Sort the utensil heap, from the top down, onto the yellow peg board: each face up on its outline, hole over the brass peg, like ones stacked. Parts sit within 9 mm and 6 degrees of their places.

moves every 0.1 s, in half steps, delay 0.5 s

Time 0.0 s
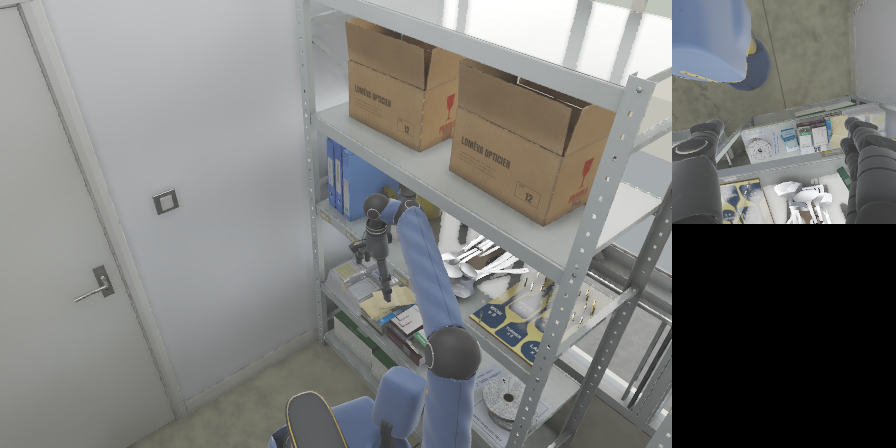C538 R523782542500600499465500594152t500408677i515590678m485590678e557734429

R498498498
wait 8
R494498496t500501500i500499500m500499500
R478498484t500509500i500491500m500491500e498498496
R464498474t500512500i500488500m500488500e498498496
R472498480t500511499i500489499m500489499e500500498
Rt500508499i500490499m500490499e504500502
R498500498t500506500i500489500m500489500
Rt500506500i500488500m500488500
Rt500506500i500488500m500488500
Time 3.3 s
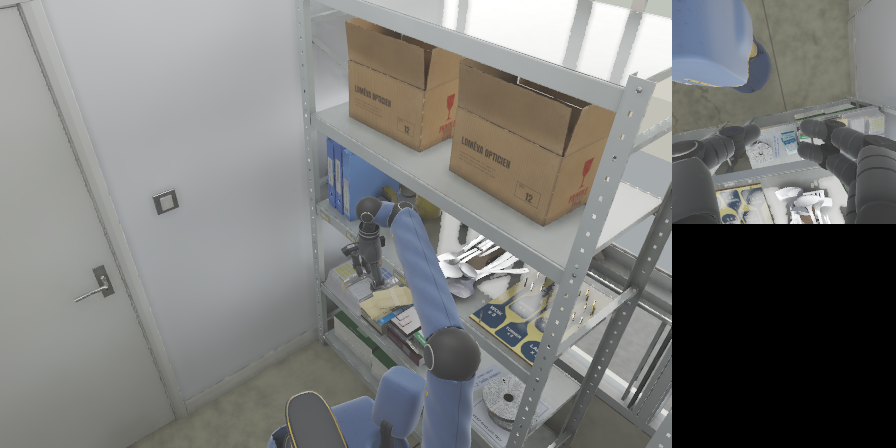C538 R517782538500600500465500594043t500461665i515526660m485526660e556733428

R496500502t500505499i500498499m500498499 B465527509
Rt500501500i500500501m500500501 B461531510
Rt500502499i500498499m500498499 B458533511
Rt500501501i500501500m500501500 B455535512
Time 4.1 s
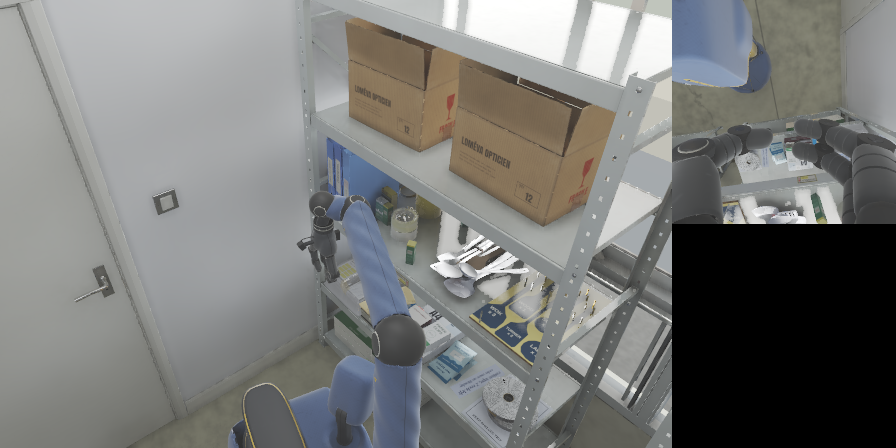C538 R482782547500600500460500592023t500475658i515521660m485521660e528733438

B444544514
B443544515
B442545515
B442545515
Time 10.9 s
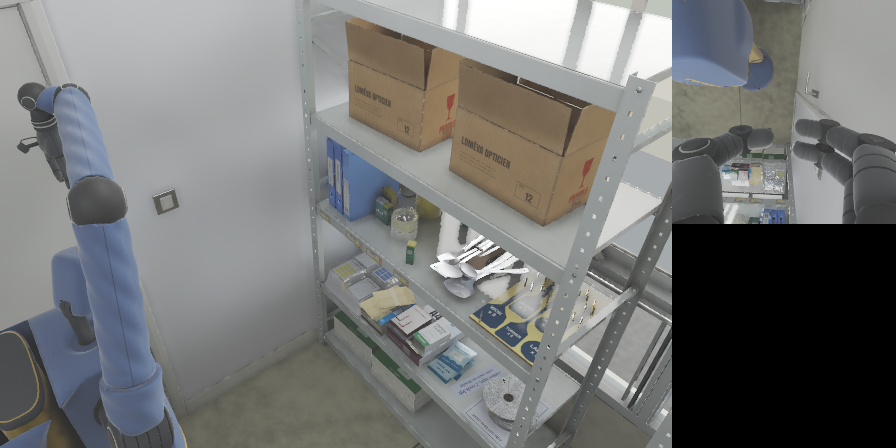C538 R299705569500600499441500581022t500477659i515522660m485522660e368660474

R498458496e500458500
R498458496e500458500
R498462498e496458498
R498466498e492458496
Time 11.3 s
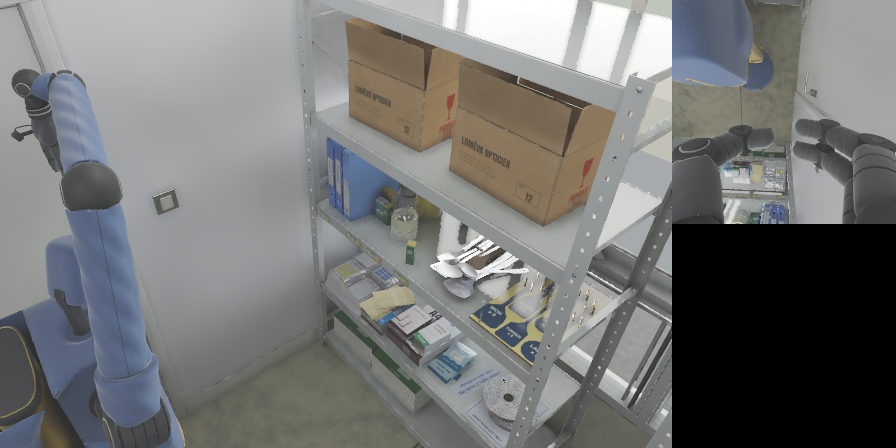C538 R299695569500600499441500581022t500477659i515522660m485522660e368648474

R498474496e494464496
R498480496e498476498
R498486498e502488502
hold
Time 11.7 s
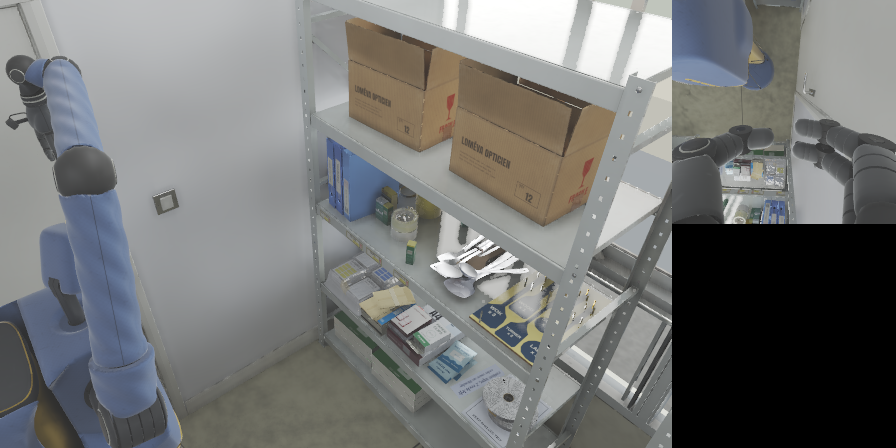C538 R299686569500600500441500581022t500477659i515522660m485522660e367639474

hold
R498496498
hold
hold
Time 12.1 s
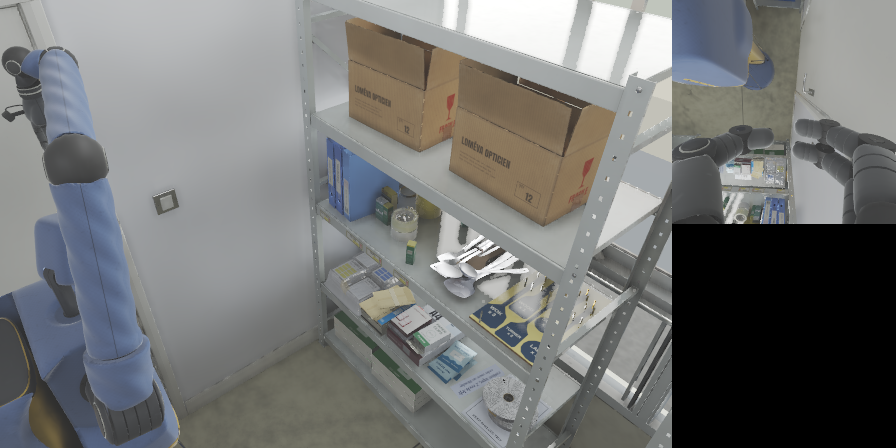C538 R299682569500600499441500581022t500477659i515522660m485522660e366633473

hold
hold
hold
R498498496
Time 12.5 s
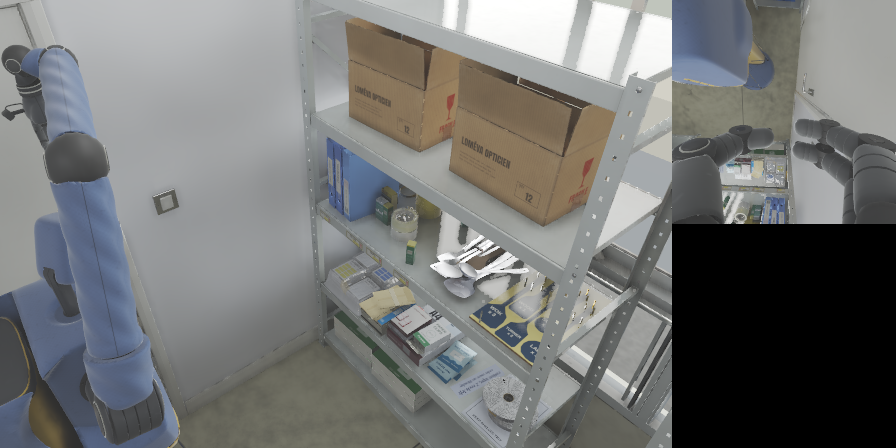C538 R300682569500600499441500581022t500477659i515522660m485522660e366633473

R500498496500502502500
R500498496498502504500
R500498496498502504500
R500498496498502504500
R500498494498504504500
R500498494498504506500
R500496494498504506500
R500496494496504508500
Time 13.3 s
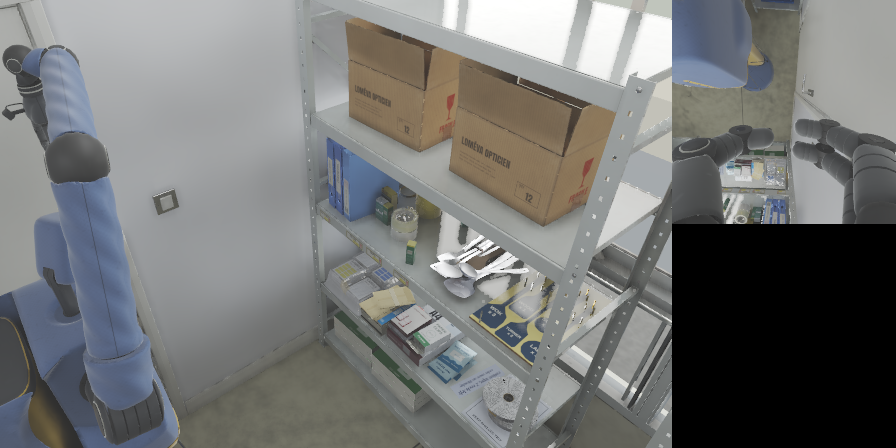C538 R299682568499600499442500581022t500477659i515522660m485522660e368633474

R502498496496504508500
R504498496496506508500
R502498494496506510500
R502498492496506510500
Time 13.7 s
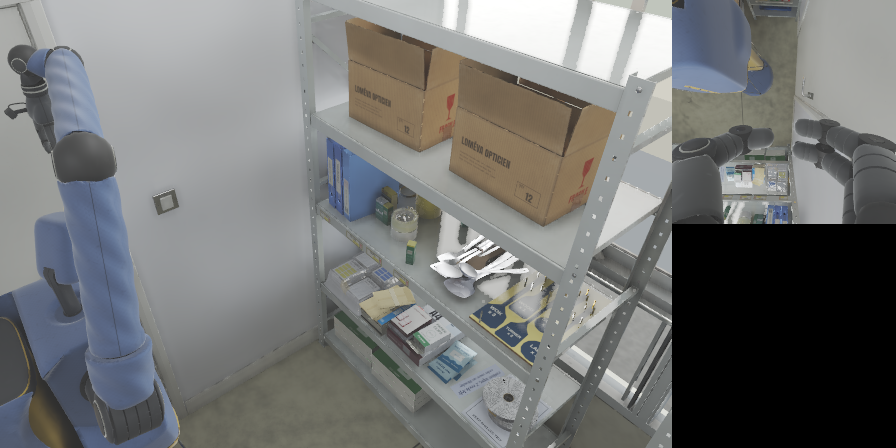C538 R300682568495600497444499583022t500477659i515522660m485522660e370633474

R502496494494506510500
R502496494494508510500
R506498496494508512500
R504496494494508514500
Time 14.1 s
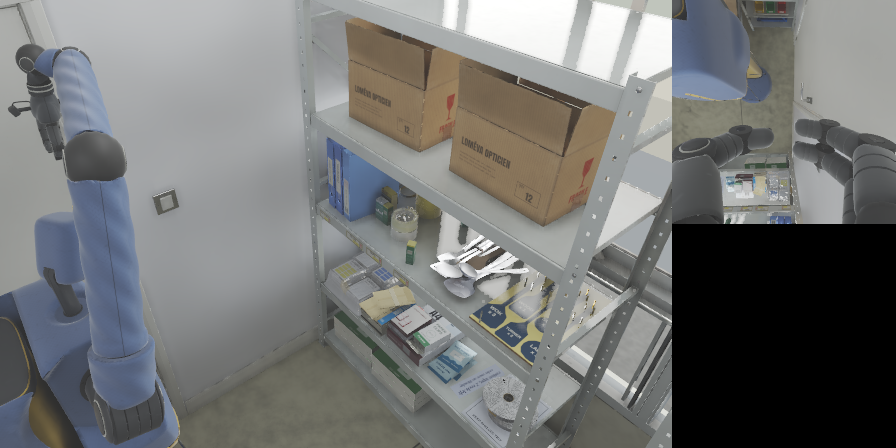C538 R301682567488599494447499585022t500477659i515522660m485522660e377634475

R504494492492508514500
R506494492492508512500
R506496494492510514500
R506496494490510514500
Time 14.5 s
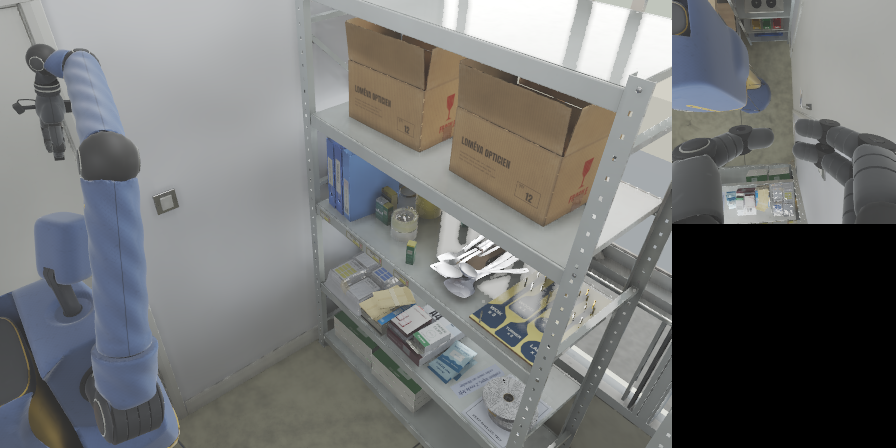C538 R301682567481598491451499587022t500477659i515522660m485522660e382634476

R508494494490510514500
R510494496490510516500
R508492494490510516500
R510492494488512516500
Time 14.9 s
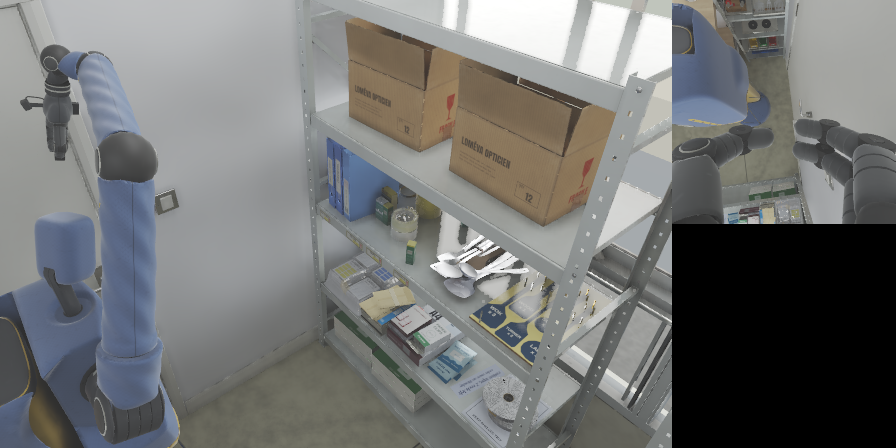C538 R303681565470595487458499591022t500477659i515522660m485522660e392636477

R510492496488512516500
R512492496488512516500
R514492498486512516500
R514492498486512518500
